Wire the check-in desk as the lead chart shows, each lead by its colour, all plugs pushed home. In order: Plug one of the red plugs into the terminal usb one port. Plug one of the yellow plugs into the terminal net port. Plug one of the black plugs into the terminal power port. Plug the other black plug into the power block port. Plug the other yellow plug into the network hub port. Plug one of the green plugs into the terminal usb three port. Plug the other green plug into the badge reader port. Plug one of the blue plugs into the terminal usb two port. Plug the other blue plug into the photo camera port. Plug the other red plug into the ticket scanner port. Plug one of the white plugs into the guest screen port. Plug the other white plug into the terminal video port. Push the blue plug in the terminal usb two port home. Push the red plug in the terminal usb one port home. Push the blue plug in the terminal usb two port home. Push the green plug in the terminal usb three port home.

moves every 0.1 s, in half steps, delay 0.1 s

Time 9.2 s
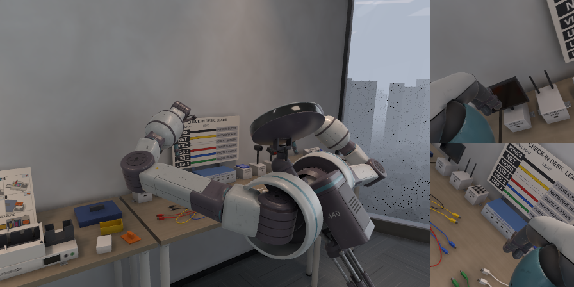C512 R598586628500600500422500562119t521486652i530630654m506630655e700608588 L440584602500600501578500437119t522514652i530370654m506370654e435575482

hold
R500496500 L500496500
R500488500e491502509 L500488500e503510508
R502478498e487498513 L502476500e509512515
R500468500e489486511 L502466500e510504517
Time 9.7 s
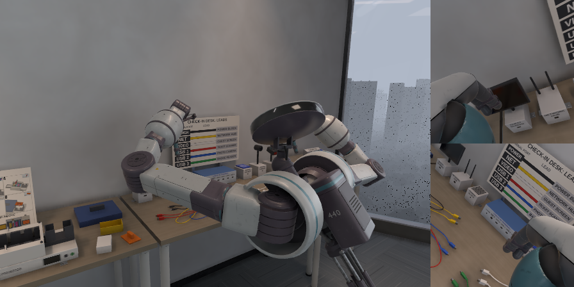C512 R598584628500600500422499562119t521486652i530630654m506630655e699608589 L440582602500600501578500437119t522514652i530370654m506370654e435576482

R500460500e491472511 L502456498e513490513
R500450498500500500500e489466513 L500450498e513480513
R500442498e484462519 L500440500500500502500e517474516
R500448500e488464515 L500450500e513476511
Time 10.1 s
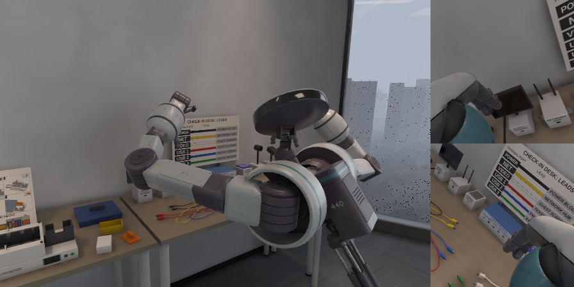C512 R598572628499600501422499562119t521486652i530630654m506630655e695601592 L440570602500600501578501437119t522514652i530370654m506370654e439573487

R500464502e493470507 L500464500e509478507
R500466500e496472504 L500468500e510478505
R498460500e495466506 L500458500e510470505
R500460500e495466506 L502458500e510472505
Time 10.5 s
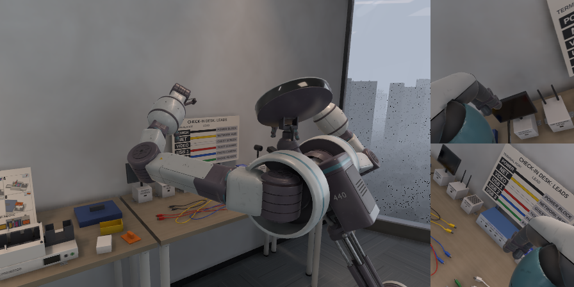C512 R598564628499600501422499563119t521486652i530630654m506630655e694593594 L440561602499600501578501437119t522514652i530370654m506370654e441567488

R500462500e496468504 L500462500e510474505
R500460500e496466504 L500460500e510470505
R500454500e495460506 L500454500e512468505
R500456500e496462504 L500456500e512468505
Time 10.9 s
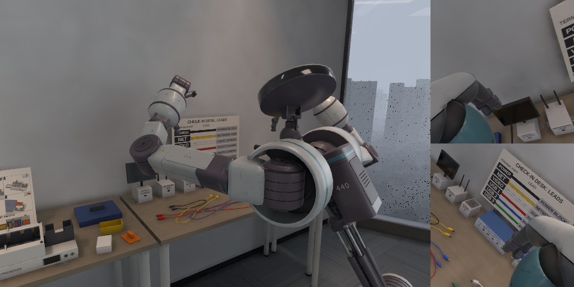C512 R598556628499600501422499563119t521486652i530630654m506630655e693588595 L440553602499600501578501437119t522514652i530370654m506370654e443562489

R500456500e496462504 L502456500e512468505
R500454500e496460504 L500454500e512466505
R500456500e498462502 L500456500e512466503
R500456500e498462502 L500458500e514468503
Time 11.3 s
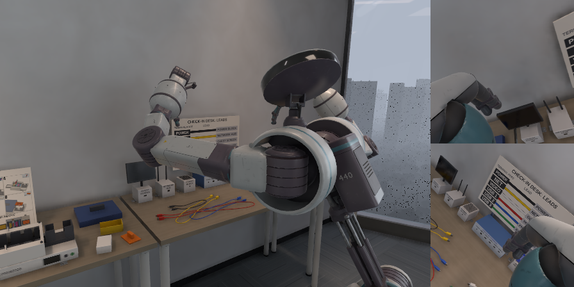C512 R598546628499600501422499563119t521486652i530630654m506630655e692579596 L440543602499600501578501437119t522514652i530370654m506370654e445555490

R500456500e496460502 L500454500e516466506
R498456500e496462502 L500456502e518468506
R498462500e498466500 L500466502e518472504
R498472502e500472496 L500478502e516480500
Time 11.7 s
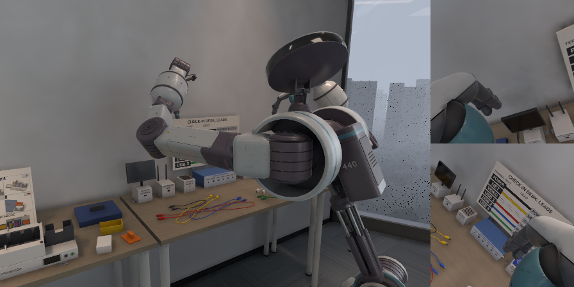C512 R598536628499600501422499563119t521486652i530630654m506630655e691570597 L440534602499600501578501437119t522514652i530370654m506370654e449547492

R498486502e496486498 L498492502e516496504
R498498502e494500503 L498502502e513512509
R498502502 L498506502
L500500502500500500500
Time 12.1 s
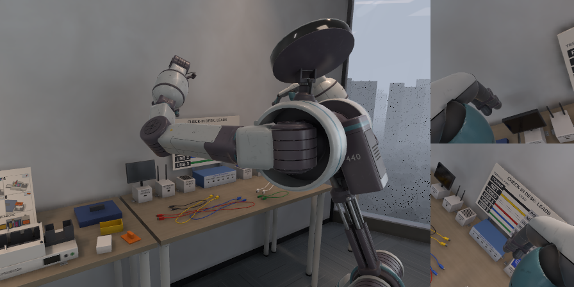C512 R598535628500600500422500563119t521486652i530630654m506630655e690567596 L440534602500600500578500437119t522514652i530370654m506370654e452547493

R500494498500500500500
hold
hold
B505501491
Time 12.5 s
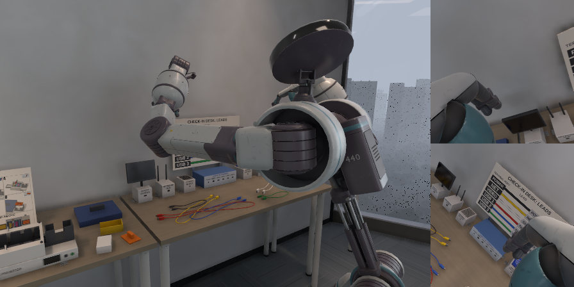C512 R598534628500600500422500563119t521486652i530630654m506630655e690566597 L440532602500600501578501437119t522514652i530370654m506370654e452547493

B515503475
B526505458
B535506445
B539506438
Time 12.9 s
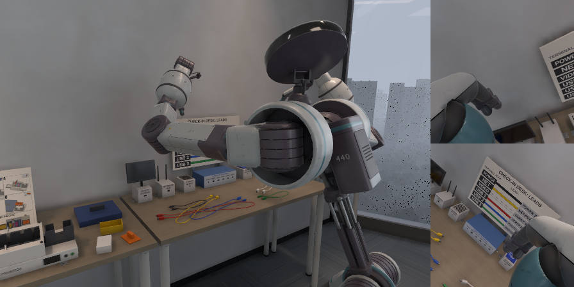C512 R609534631500600501430499571119t521486652i530630654m506630655e697566590 L449532623500600501570501429119t522514652i530370654m506370654e448547513

B539506437
B535505443
L505494494500500500500 B528504454
B518503471
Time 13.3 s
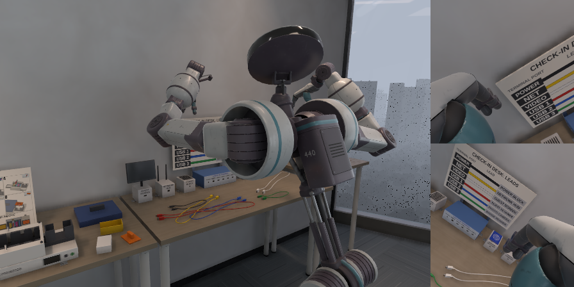C512 R623534635500600500441500581119t521486652i530630654m506630655e703567581 L464533652500600500559500419119t522514652i530370654m506370654e447547540

L503496494 B507501488
hold
hold
hold
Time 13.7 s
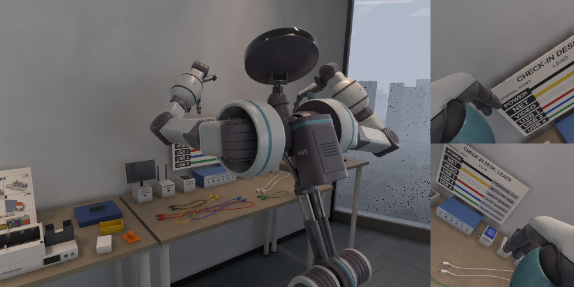C512 R627534635500600500444500583119t521486652i530630654m506630655e706566577 L469532657500600500556500417119t522514652i530370654m506370654e448546550

hold
hold
hold
R500498500
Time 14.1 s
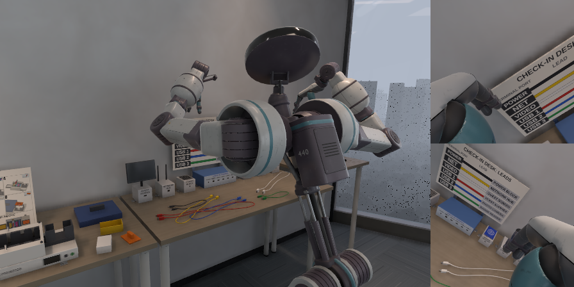C512 R627534635500600500444500583119t521486652i530630654m506630655e706566577 L469533657500600500556500417119t522514652i530370654m506370654e448547550

hold
hold
hold
Li499500500m500510500
